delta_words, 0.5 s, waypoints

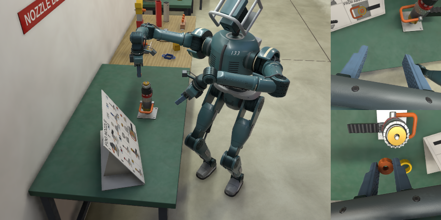R -152 858 1502, -1 100 2, 10 2 -100, 25. L 66 853 1251, -58 76 28, 43 -1 90, 62. Base. Camera 1114, -1 59 80, 100 1 0

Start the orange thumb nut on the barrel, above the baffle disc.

R right 36 down 11 near 31 ccw 16 close 24 L right 0
